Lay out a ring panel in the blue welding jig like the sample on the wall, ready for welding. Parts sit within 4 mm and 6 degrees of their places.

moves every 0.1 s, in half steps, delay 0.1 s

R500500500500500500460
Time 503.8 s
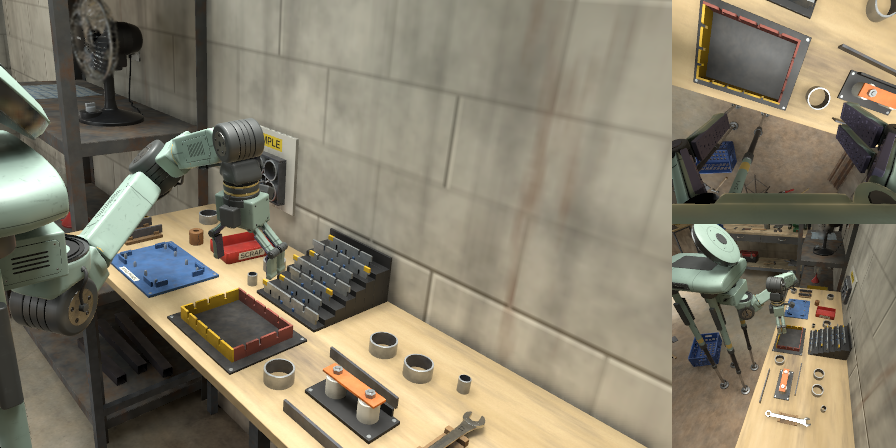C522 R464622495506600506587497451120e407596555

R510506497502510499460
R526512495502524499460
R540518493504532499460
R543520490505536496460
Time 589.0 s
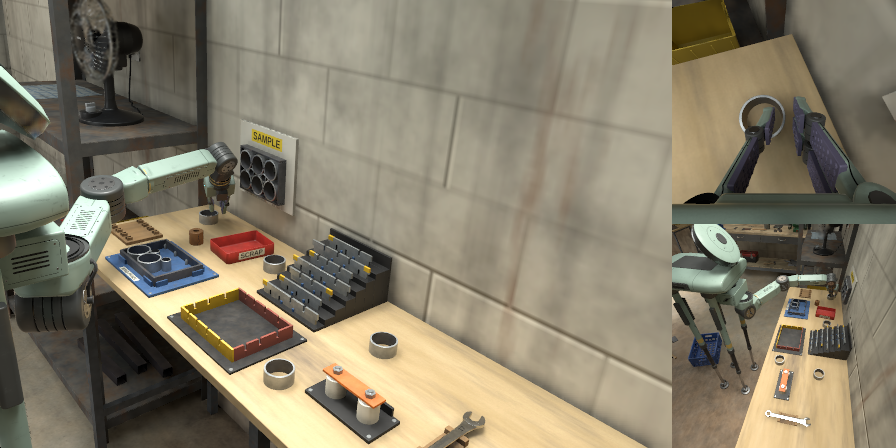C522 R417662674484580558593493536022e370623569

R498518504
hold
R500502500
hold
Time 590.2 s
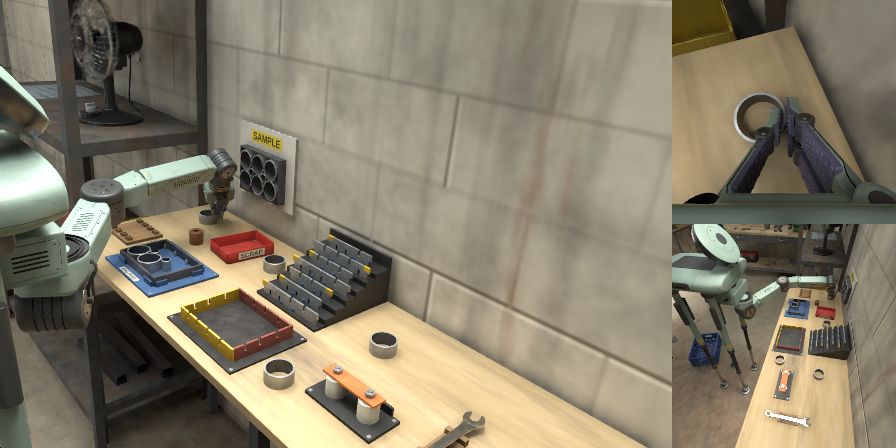C522 R416666675484580557593493536005e370624569

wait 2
R500478500
R499452496500498500500
R500426483500496500500
R498418467500494500500
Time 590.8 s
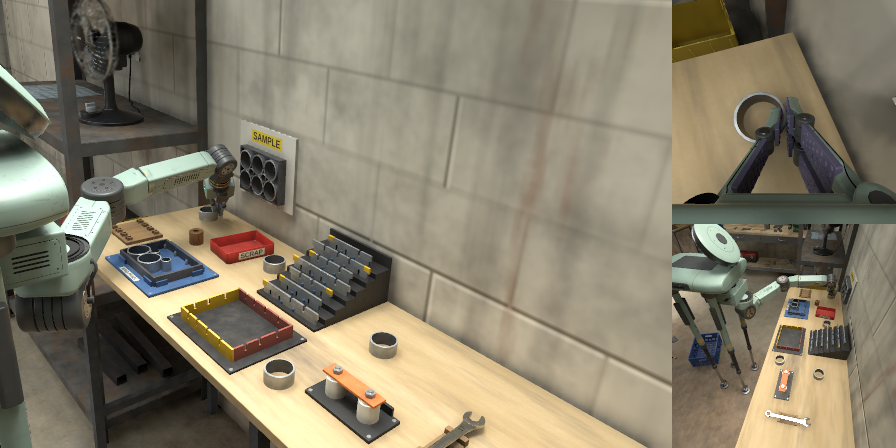C522 R416661674484580558593492536005e370622569

R494424442500494500500
R491442417500494500500
R487464400498492501500
R488482394498492501500
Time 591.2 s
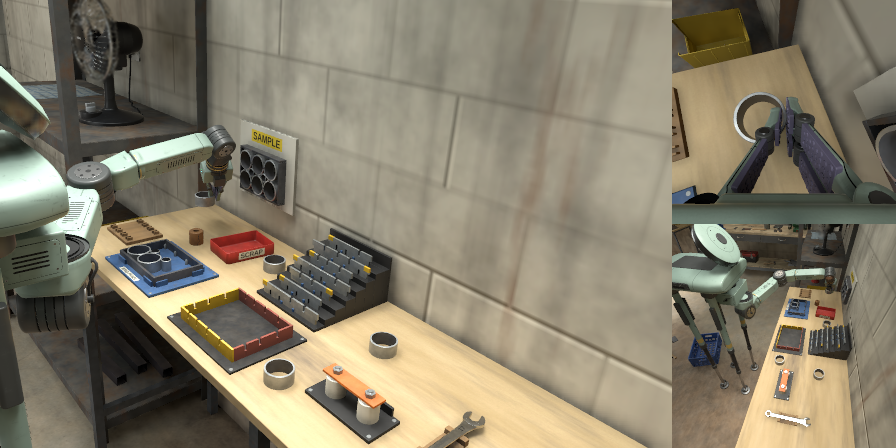C522 R415646662482580558591492540005e362613565

R490496393498492501500
R490500390497492500500
R489502391497492500500
R489502388497492500500
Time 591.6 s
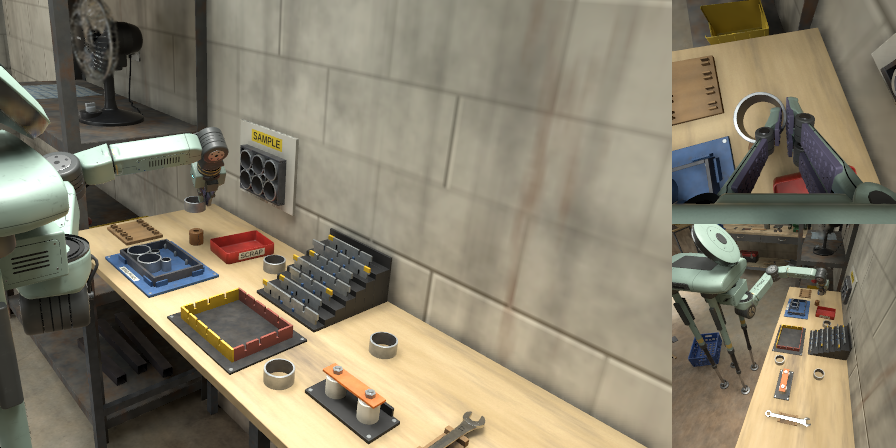C522 R413644640479580557589492545005e349607559

R489500388498492501500e463490478
R490500390497492502500
R490502390497490502500
R489502391497490500500
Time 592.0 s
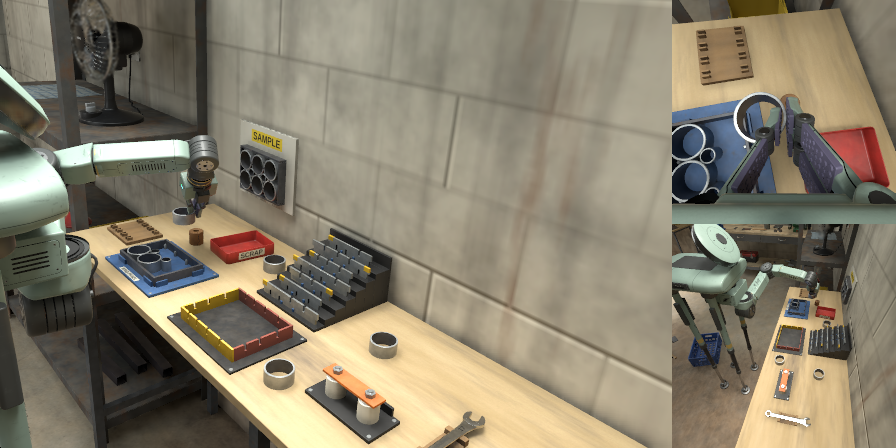C522 R411644616476580555587492549005e340605554

R489502388497492500500
R489504391498492501500e484502492
R490514393498492501500e490510500
R490528400497492500500e496502498
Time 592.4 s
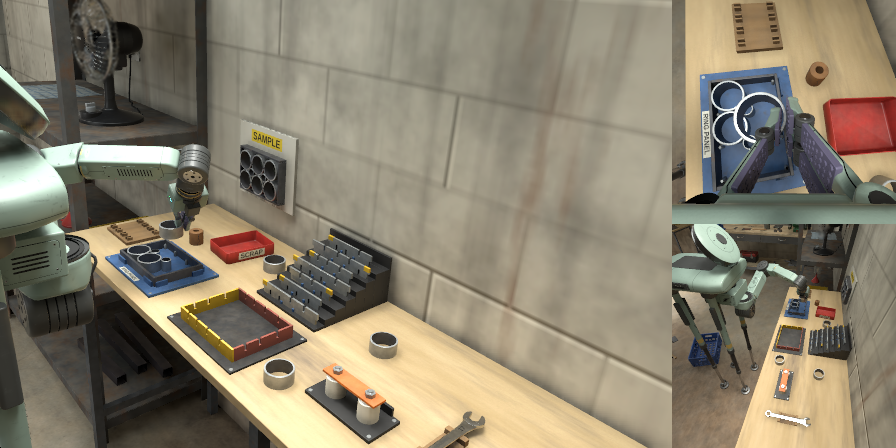C522 R408644592473580554584492554005e336603551

R493544423497492500500e499492496
R496556448497494500500e504496499
R499540476
R498514491498498501500
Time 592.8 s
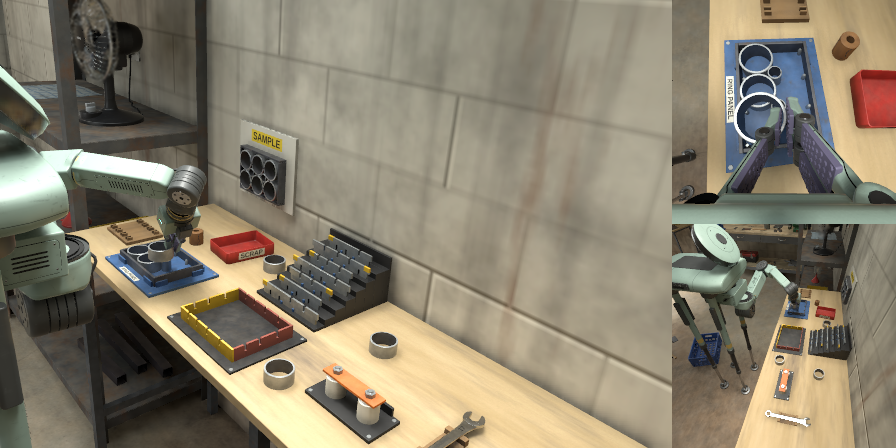C522 R407652576470580552581492558005e335602550

hold
hold
R500508500
R500514500499500498500
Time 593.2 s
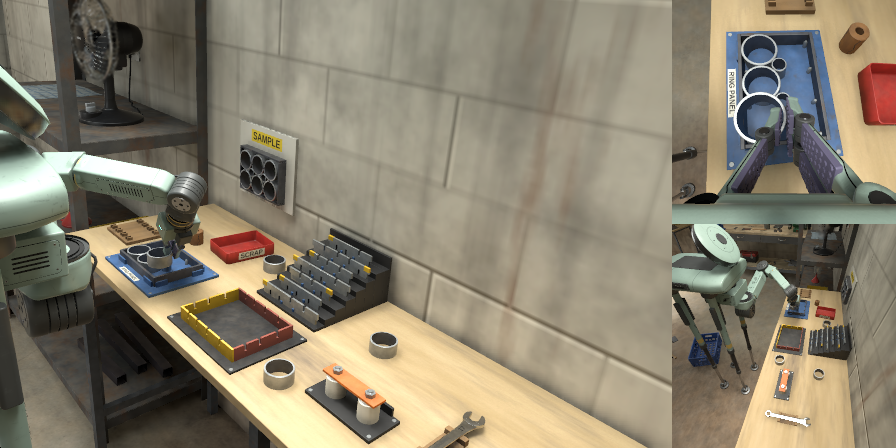C522 R407654575469580551580493559005e335602550

R500516500
R500514500
R500514500
R500514500
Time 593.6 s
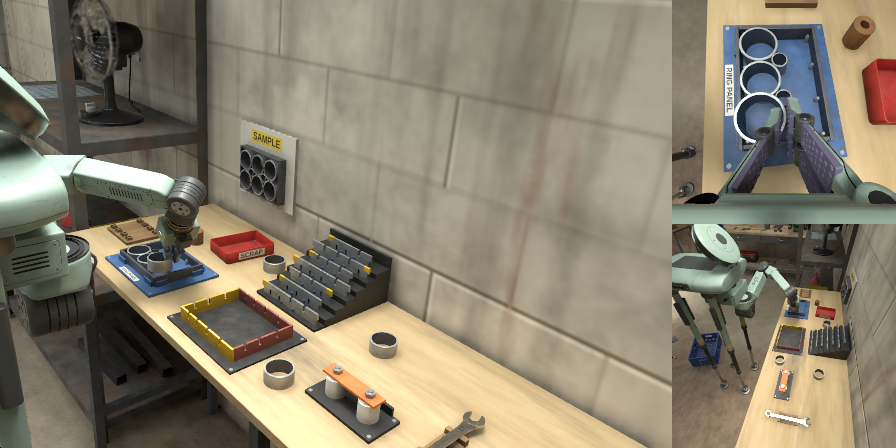C522 R407657575470581551580493559005e335604551

R500516500
R500518500
R500518500
R499516498
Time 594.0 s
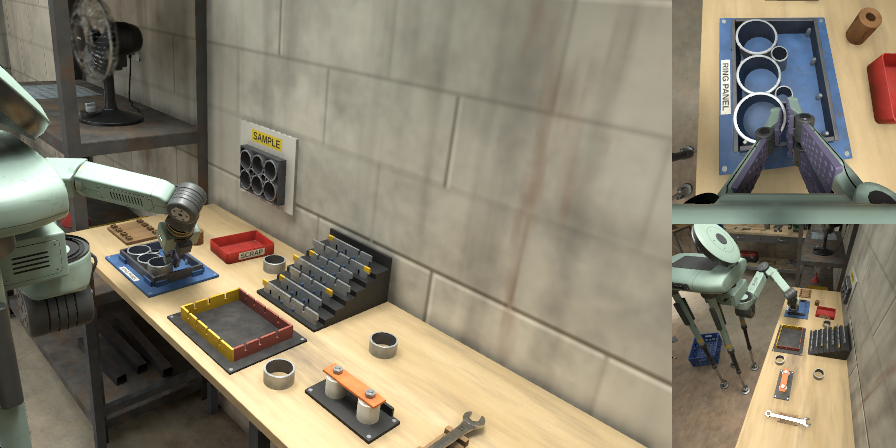C522 R407661575470581551580492559005e335605552

R500512497
R500508497
hold
hold
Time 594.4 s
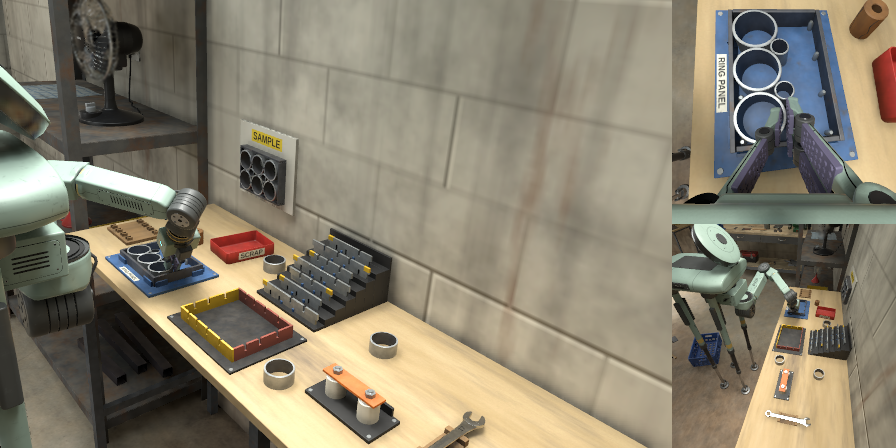C522 R407664575470581551581492559005e335606552

R498500501500498500510
R498500501500498500507
R500500500
hold
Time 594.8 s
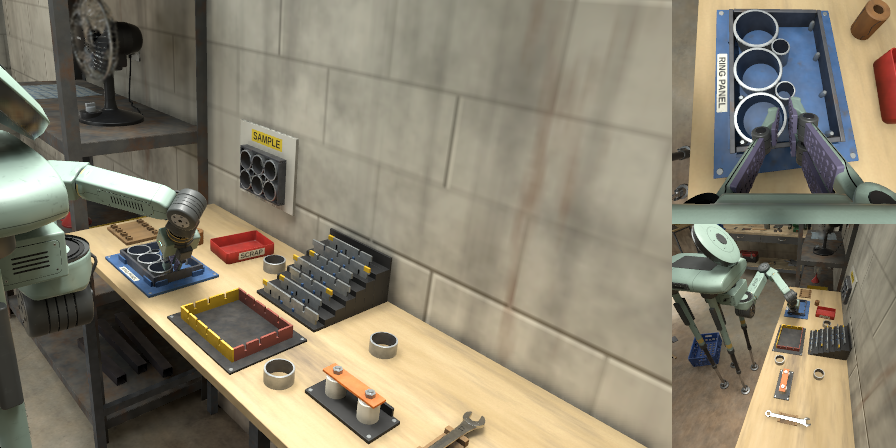C522 R406664575470580551580492559013e335606552

hold
hold
R500478500
R504456502500502500509
R521446504498514501500
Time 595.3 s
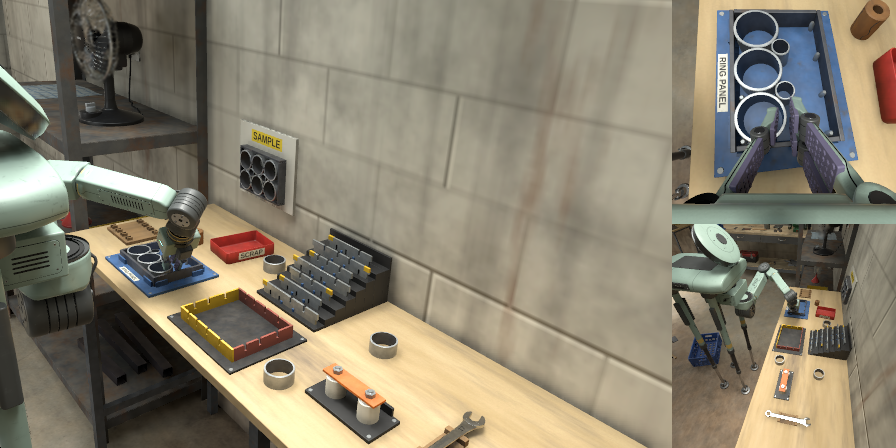C522 R407662575470580551580492559013e336606552

R540448510498524501500
R556460515500532500500
R569474518500536500500
R576486521500536500500
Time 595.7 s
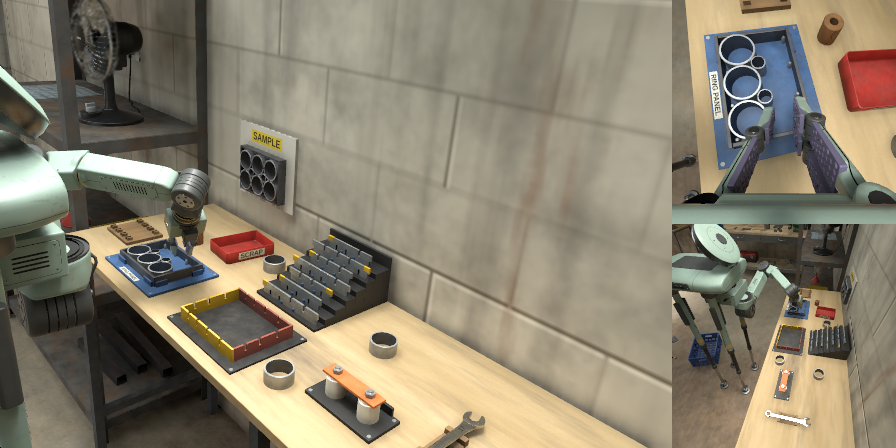C522 R414652577478581555588493546022e338602552

R576492521500536500500
R574498519500536500500
R576500518499536498500
R578500521499538498500
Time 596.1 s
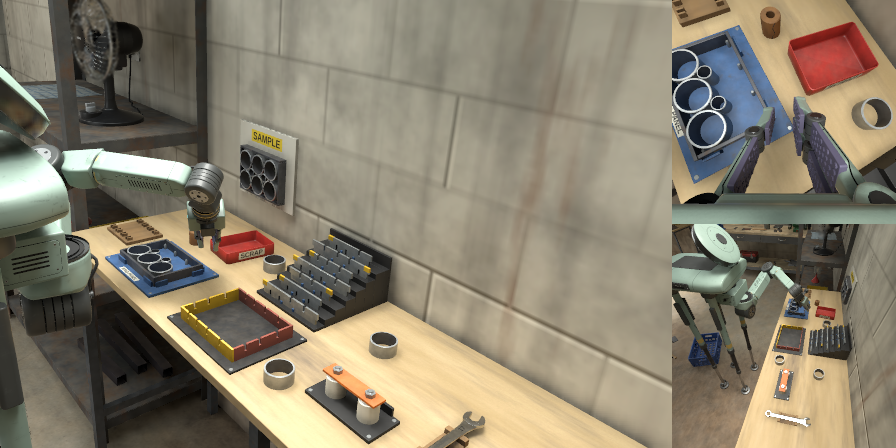C522 R430650581492581558597494522022e345603556

R576500521500536500500
R577502520500538500500
R576502518500538497500
R577502520500538497500
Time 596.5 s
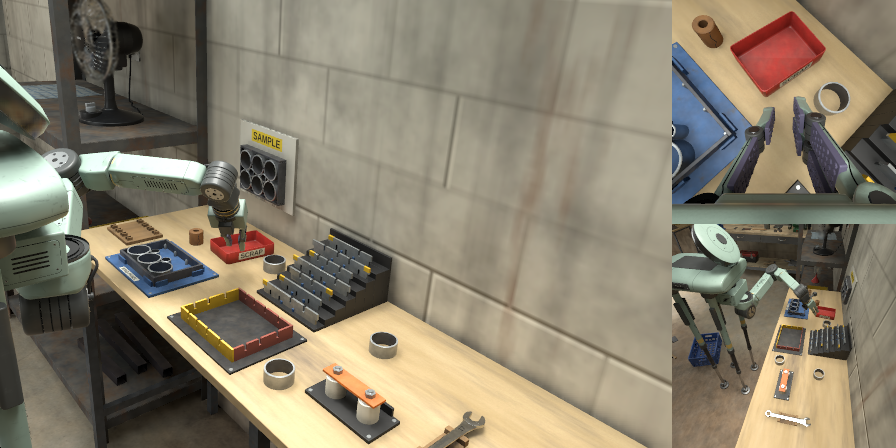C522 R447650585508582557600494495022e353606560

R577506520500536500500
R576512518500536500500
R570520517499536498500
R559534516499536498500
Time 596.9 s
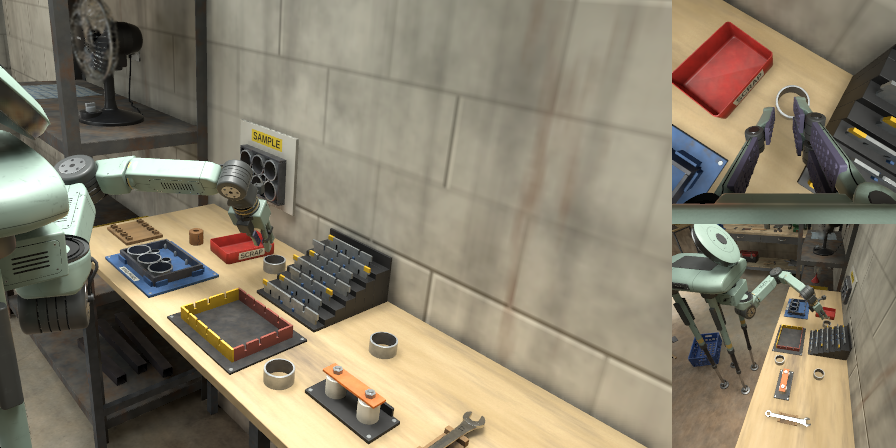C522 R464651589523582553595494468022e360611564

R544544512500532500500
R524532505502522499500
hold
R499500498
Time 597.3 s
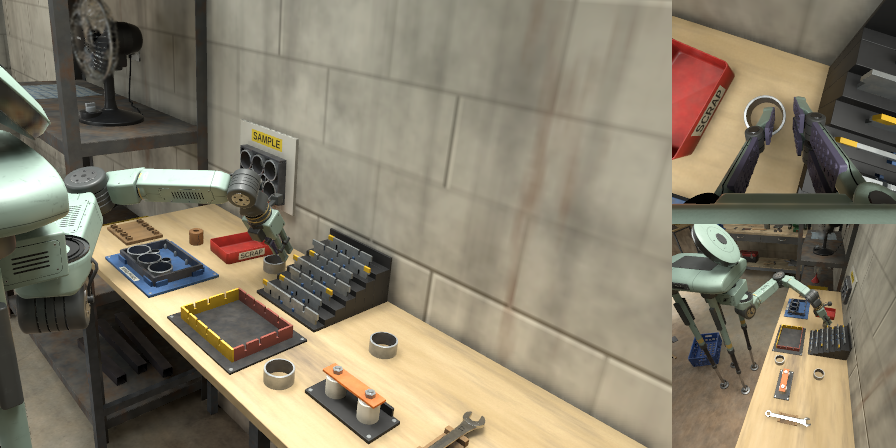C522 R474658592534582546585494448022e363618567

R500500500
R501504502
R501514502
R502526503
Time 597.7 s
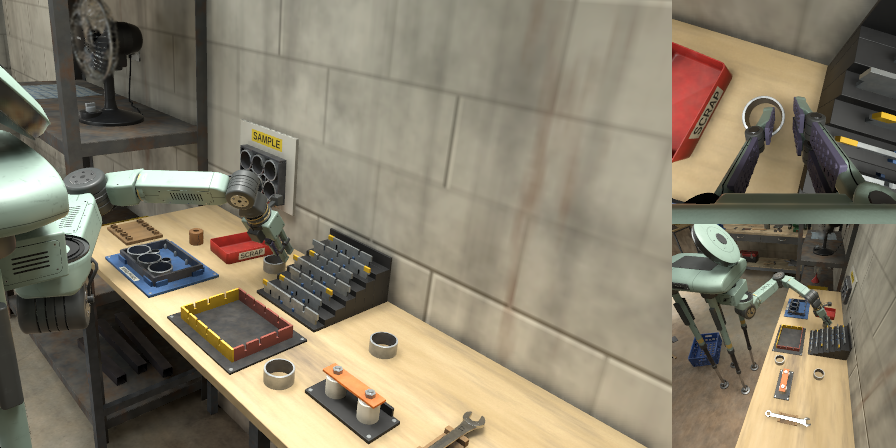C522 R474658592535582546585494447022e363618567

R504530505
R504528505
R502522503
R501518502
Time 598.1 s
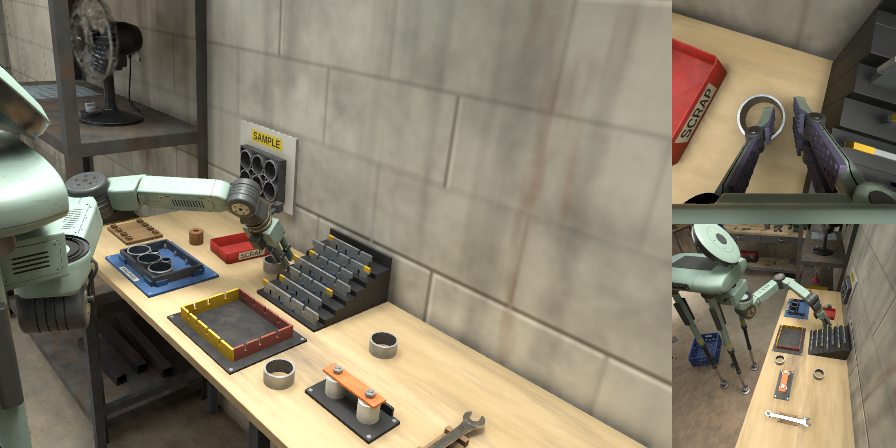C522 R474664592535582546585494447022e363621567

R501510502
hold
hold
R500500500500500500478
hold
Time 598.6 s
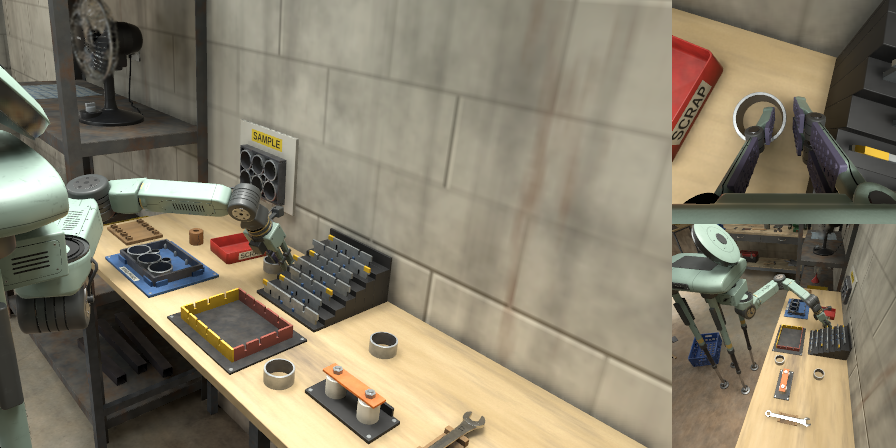C522 R474666593535582546585494447022e363622568

hold
hold
hold
hold
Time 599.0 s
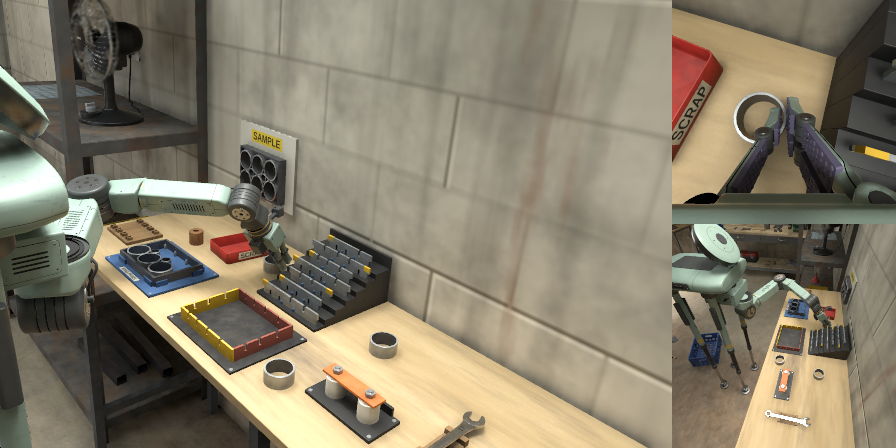C522 R474666593535582546585494447006e363622568

hold
hold
hold
hold
R497476500
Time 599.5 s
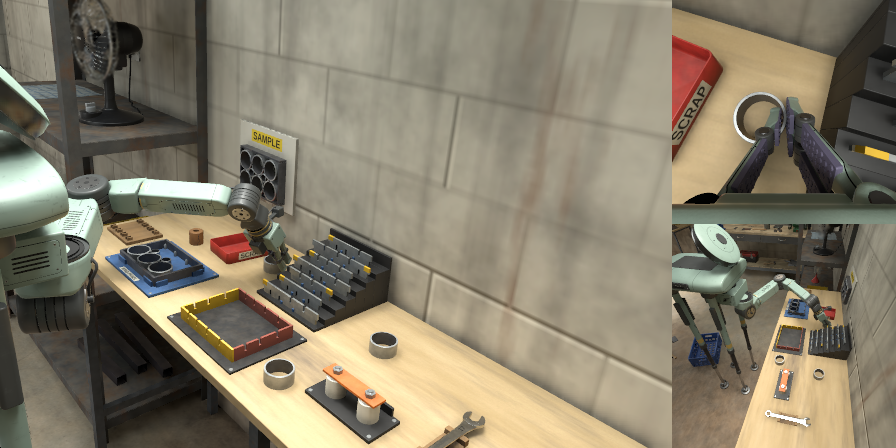C522 R475666593535582546585494447005e363622568

R496452501
R484426502500498500500
R467416502
R439426506500498500500
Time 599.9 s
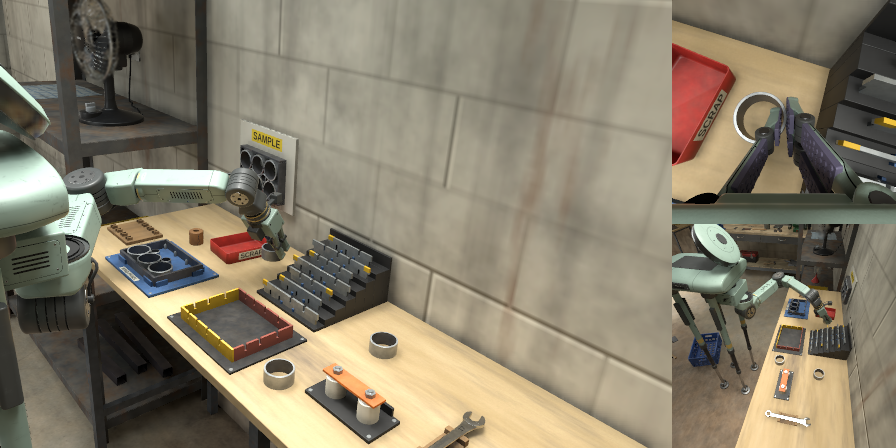C522 R472655593534582546585494448005e362618567

R414442509500498500500
R398466511500498500500
R393484510
R388496511498496501500
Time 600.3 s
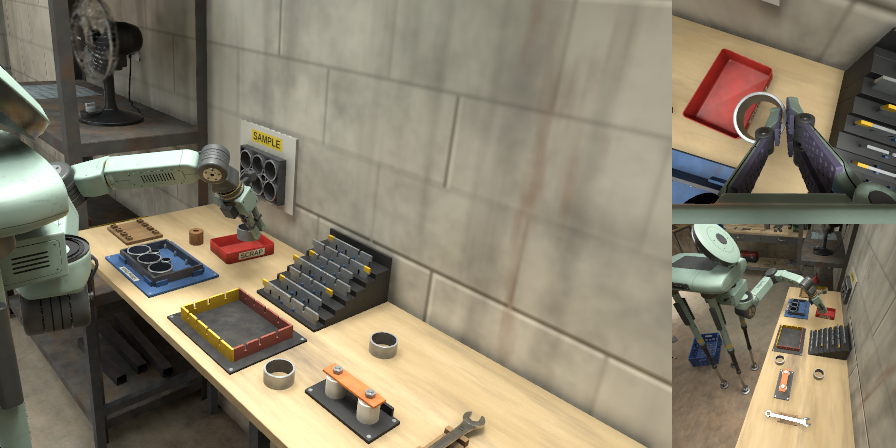C522 R454644595534581547586493449005e347614561

R387500512e408530457
R388500511e412534453
R388502511501498502500
R390502510501496502500
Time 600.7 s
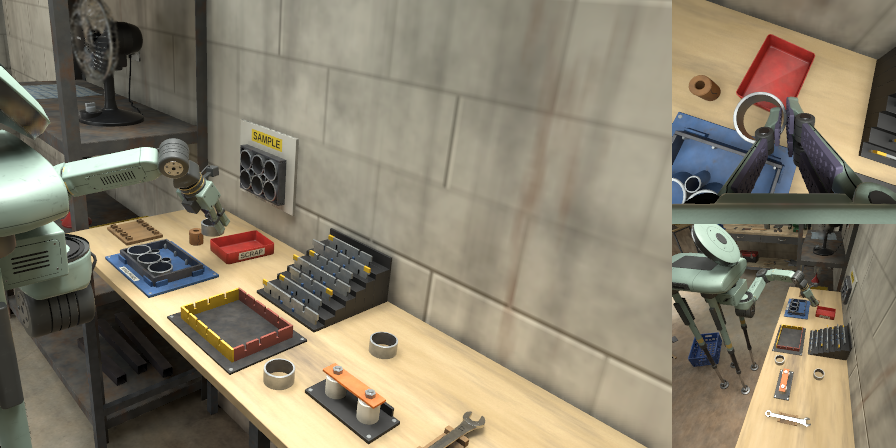C522 R430644597533582547587493451005e327620552

R388506511
R391514511498498501500
R398526511498498501500
R420542507
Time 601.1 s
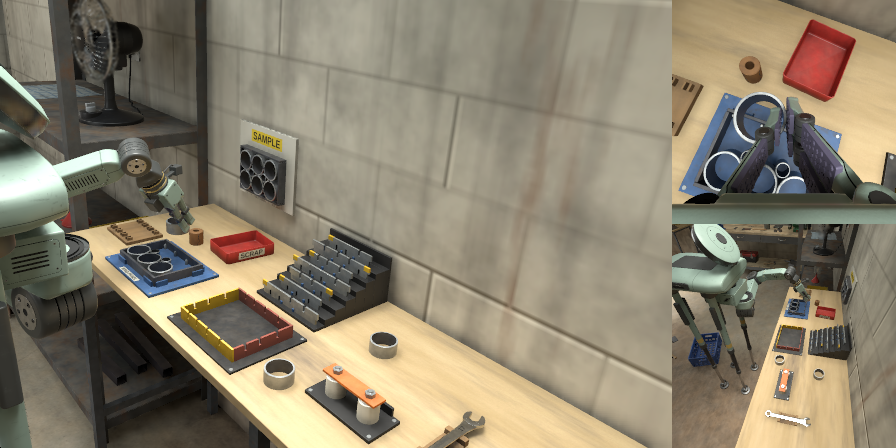C522 R406646599532582548588493452005e311628539

R448554504501498502500
R477538502
R491514502
hold
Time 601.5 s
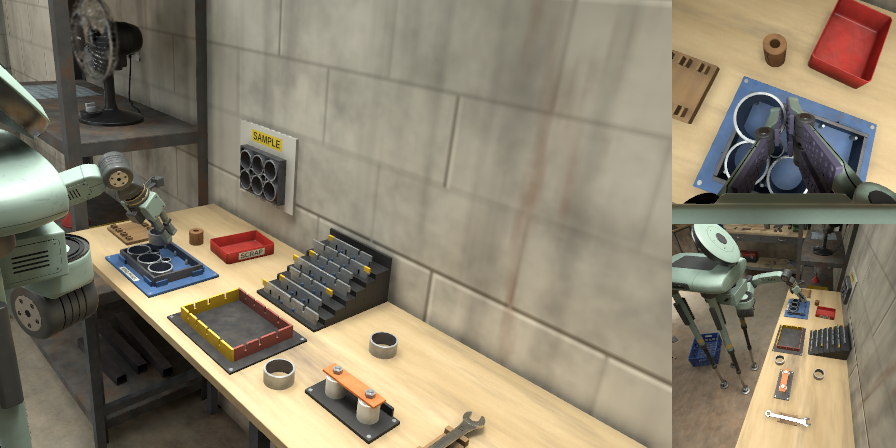C522 R397655600532582548588494453005e304637530

hold
R500508500
R500514500
R500516500
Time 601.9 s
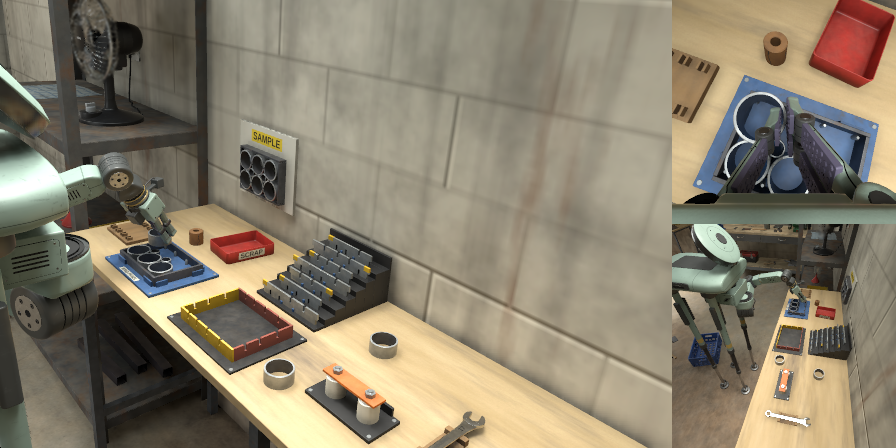C522 R397656600531582548588494453005e304637530

R500514500
R500514500
R500516500
R500516500
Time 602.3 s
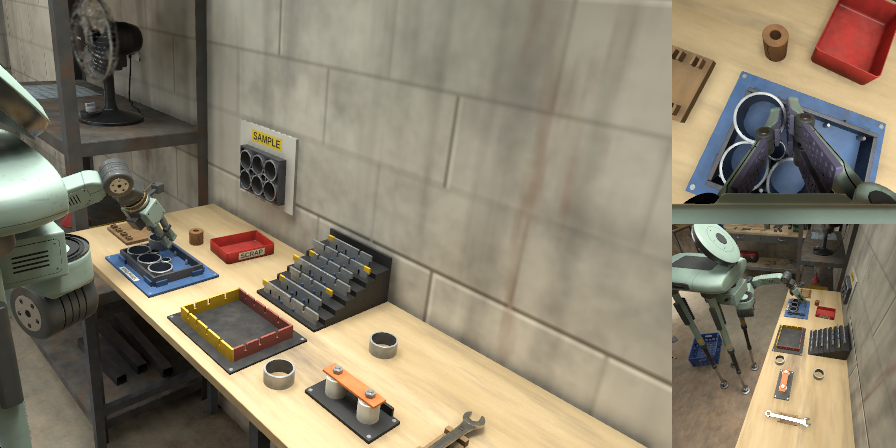C522 R397659601531582548588494453005e303639529

R500518500
R500518500
R500516500
R500512500
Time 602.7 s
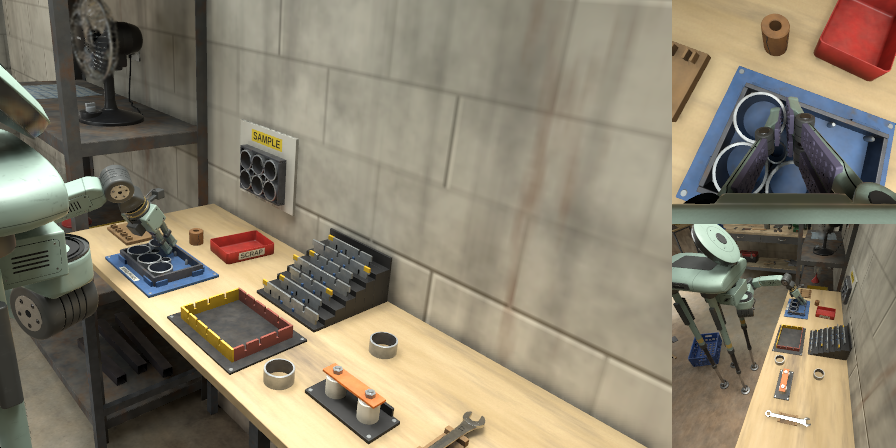C522 R397663601531582548588494453005e303641529

R500508500
hold
R499502498498500501500
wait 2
R500502500500500500510
